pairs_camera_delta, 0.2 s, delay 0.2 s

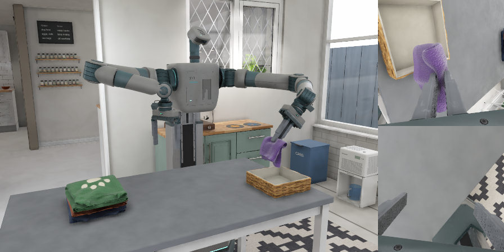R -109 87 1443, 2 98 19, -79 -10 60, 128. L 401 69 1396, -59 80 -11, -70 -57 -42, 13. Base. Camera 517, -1 -98 -19

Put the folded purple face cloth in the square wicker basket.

R: position x=+0 y=+1 z=+0 | L: position x=+6 y=+18 z=-65 rotation rx=-0.2 ry=-0.3 rz=-0.4 grip=-6 | base forward=+0 left=+0 turn_left=+0.0
